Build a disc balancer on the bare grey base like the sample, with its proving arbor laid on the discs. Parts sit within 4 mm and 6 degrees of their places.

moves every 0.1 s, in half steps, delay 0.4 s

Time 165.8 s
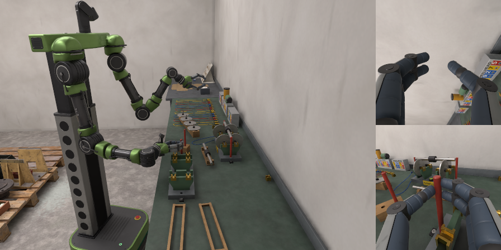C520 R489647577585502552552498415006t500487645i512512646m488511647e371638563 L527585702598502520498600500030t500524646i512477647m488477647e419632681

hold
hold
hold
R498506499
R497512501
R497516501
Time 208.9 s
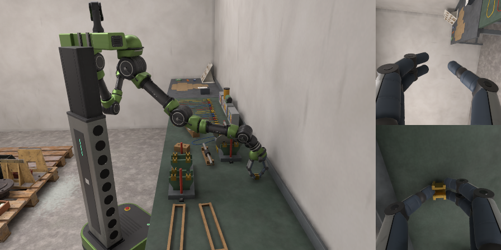C520 R590677543501599487400500498014t500485644i512517646m488517646e492607579 L387584815530502595499600498031t500524645i512476646m488477646e354632710

R497484498502500501500
R498494499
hold
hold
R490492501489490498500
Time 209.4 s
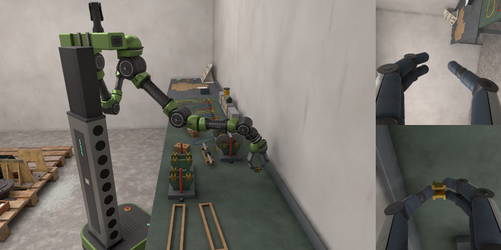C520 R590667543501599487400501498014t500485644i512517646m488516646e490608579 L387584815530502596499600498031t500524645i512476646m488477646e354632710

R481486500476480497500t500516493i500486495m500486495
R468480502458464496500
R461474500445450495500
R449472500433438499500
R443470498424432506500
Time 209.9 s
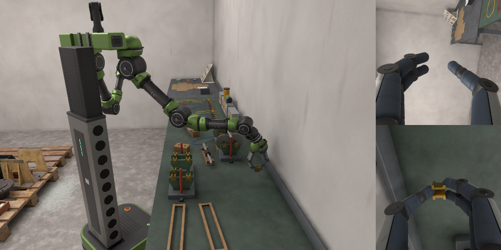C520 R590666542501599487400500497014t500485644i512517646m488516646e490608579 L387584815530502595499600498031t500524645i512476646m488477646e354632710

R439470496420428513500
R436472494416428520500
R436474494417428525500
R434476493417430530500
R435476491419432533500
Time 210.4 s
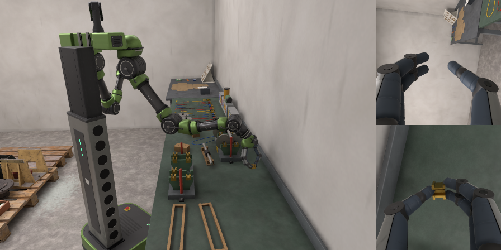C520 R582662542513586452408493462014t500485644i512517646m488516646e476622588 L387584815530502596499600498031t500524645i512476646m488477646e354632710

R433476490419432538500
R432476489420432541500
R430478488421434546500
R430480488424434550500
R428480487424436553500
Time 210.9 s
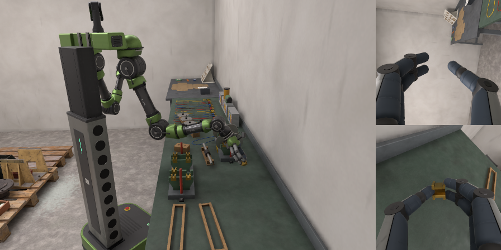C520 R569656540535551421441447439014t500485644i512517646m488516646e457633595 L387584815530502596499600498031t500524645i512476646m488477646e354632710

R428480487427436556500
R428482485427438559500
R428482485430438563500
R426484484434440568500
R428484485436440571500
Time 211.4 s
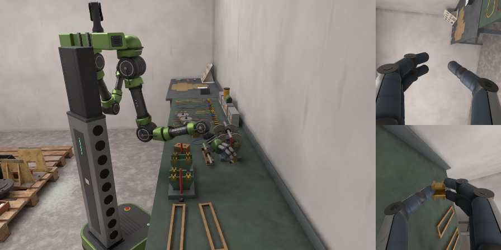C520 R555650538562523425493406466014t500485644i512517646m488516646e438637599 L387584815530502596499600498031t500524645i512476646m488477646e354632710

R428484485440442573500
R428488485443442575500
R428488485445444579500
R428490485451444582500
R429492486455444587500t500515494m500486494
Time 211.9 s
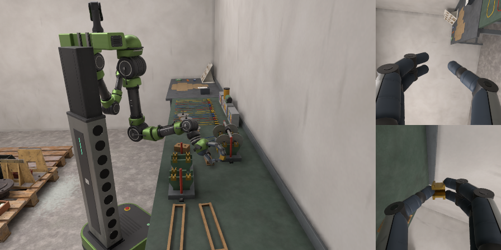C520 R540647536582525448541412522014t500485644i512517646m488516646e426638603 L387584815530502595499600498031t500524645i512476646m488477646e354632710

R431494487460444590500
R431496487464444591500
R434498486468444593500
R436500487474446594500
R439504489479446597500
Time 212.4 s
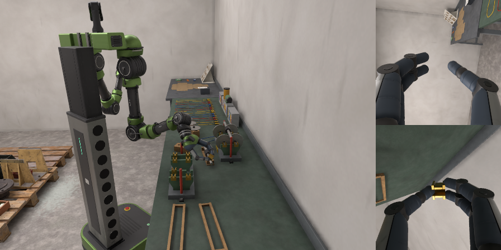C520 R524645533573561469559468574014t500485644i512517646m488516646e425638604 L387584815530502595499600498031t500524645i512476646m488477646e354632710

R442508488485448598500
R446514489491454593500
R455522489496460581500
R466534494498472557500
R480542495498484534500
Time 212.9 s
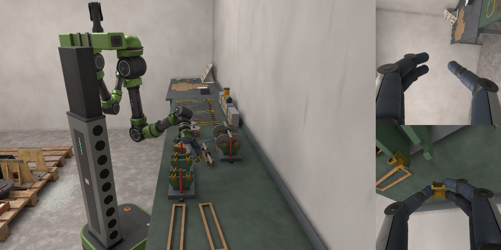C520 R509646531530592475528517595014t500485645i512517646m488516646e433638599 L387584815530502595499600498031t500524645i512476646m488477646e354632710

R489534498
R496518500500498504500
hold
hold
hold
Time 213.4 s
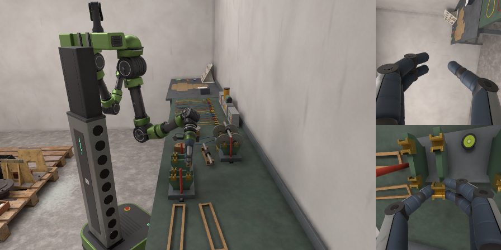C520 R501653530490596475495525597014t500485645i512517646m488516646e436638598 L387584815530502595499600498031t500524645i512476646m488477646e354632710

hold
hold
R499500497
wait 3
R499504502496498502500
R499510502495496504500
R500510500495496504500
R499506495499496502500
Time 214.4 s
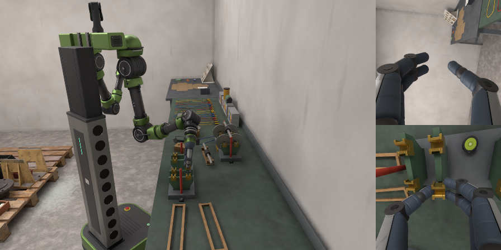C520 R501654530489596475494525597014t500485645i512517646m488516646e436638598 L387584815530502595499600498031t500524645i512476646m488477646e354632710

R499502490509498501500
R497502489521500501500
R499502490529500501500
R499504490534500502500
R499504495527500502500
